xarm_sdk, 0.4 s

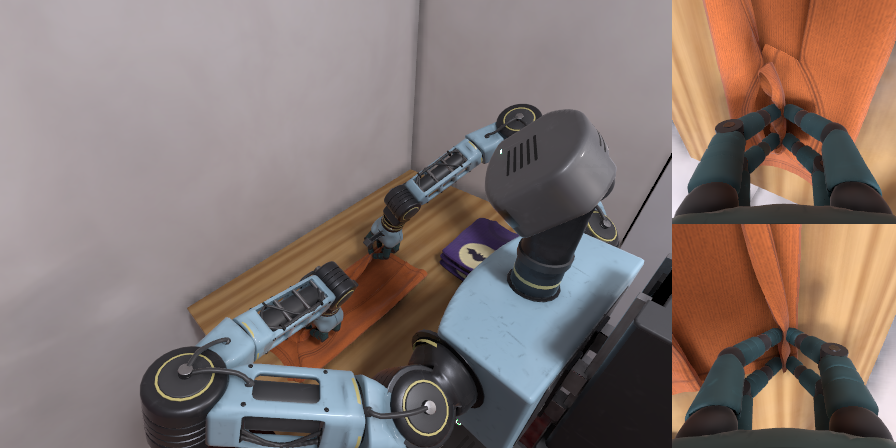R 487 -107 25, 36 2 -93, 93 5 37, 0, tips 19 -8 131, 19 8 133, -19 8 133, -19 -9 131. L 392 179 36, 36 2 -93, -93 -4 -36, 0, tips 19 6 131, 19 -10 132, -19 -11 132, -19 5 132. Base. Camera -58 407 737, 64 -44 -63, -62 -78 -9
right.set_servo_cartesian([487.3, -106.7, 25.0, 158.5, -0.2, 93.1])
right.set_gripper_position(0)
right.move_thumb(18.8, -8.3, 131.1)
right.move_index(18.6, 7.5, 132.6)
right.move_middle(-18.6, 8.0, 132.7)
right.move_ring(-18.6, -8.6, 131.5)
left.set_servo_cartesian([391.6, 179.1, 35.6, -158.8, 0.0, -87.3])
left.set_gripper_position(0)
left.move_thumb(18.8, 5.9, 130.9)
left.move_index(18.6, -9.8, 131.8)
left.move_middle(-18.6, -11.3, 131.5)
left.move_ring(-18.6, 4.7, 131.5)
base.move(0.0, 0.0, 0.0)

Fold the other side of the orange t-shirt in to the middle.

right.set_servo_cartesian([487.2, -107.2, 23.9, 158.1, -0.2, 93.1])
right.move_thumb(18.7, 23.9, 108.8)
right.move_index(18.6, -37.7, 91.6)
right.move_middle(-18.6, -37.8, 90.8)
right.move_ring(-18.6, 35.5, 93.0)
left.set_servo_cartesian([392.3, 178.6, 31.4, -158.2, -0.1, -87.3])
left.move_thumb(18.7, -25.0, 108.8)
left.move_index(18.6, 35.0, 92.9)
left.move_middle(-18.6, 32.0, 95.3)
left.move_ring(-18.6, -37.1, 92.6)
base.move(-0.1, 0.0, 0.0)
